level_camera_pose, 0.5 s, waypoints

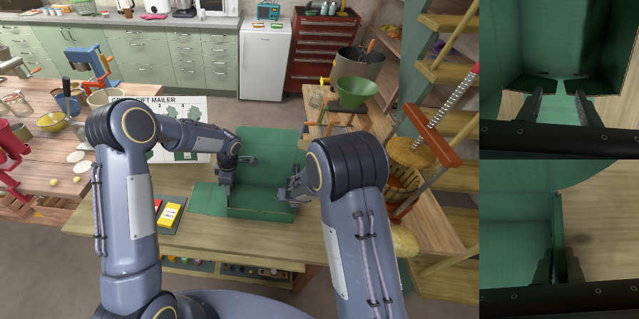R 206 706 463, 16 87 46, 99 -14 -9, 17. L -40 652 478, -1 100 1, -14 1 -99, 47. Base. Head 11 47. Camera 740, 0 73 69, 100 0 0
R551677366516587546599486491017 L490663369499600501486501401047 B500500500 E500500

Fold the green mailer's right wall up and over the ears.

R552681366517587545598485491015 L490664369499600500486500401048
